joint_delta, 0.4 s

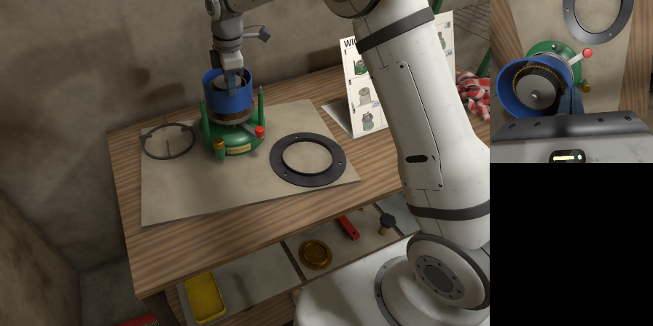R joints -11 34 82 0 62 -69, 658 119 222, 2 1 -100, -98 18 -1, 2. Torso joints 478. Base. Camera -30 349 697, 65 -24 -72, -39 -92 -5

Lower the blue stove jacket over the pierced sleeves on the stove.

R501515514499469500499 B500500500
